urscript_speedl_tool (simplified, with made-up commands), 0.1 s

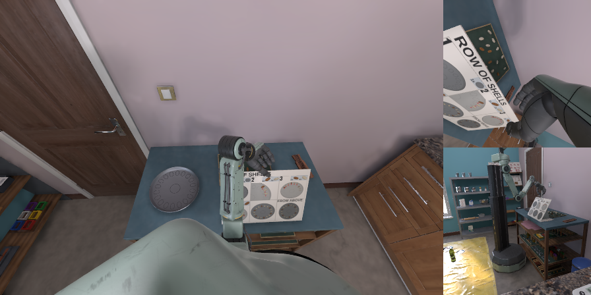R 189 593 386, 68 69 -27, 12 26 96, 42, tips 20 26 149, 27 87 150, 5 87 150, -16 87 145. Base. Camera 1739, 0 76 65, 100 0 0

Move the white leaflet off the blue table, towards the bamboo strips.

speedl(in_tool([0.094, 0.083, -0.090, 0.05, -0.40, -0.56]), a=5)
rq_move(162)
set_thumb([0.000, 0.000, 0.000])
set_index([0.000, 0.000, 0.000])
set_middle([0.000, 0.000, 0.000])
set_ring([0.000, 0.000, 0.000])
set_base([0.000, 0.000, 0.00])
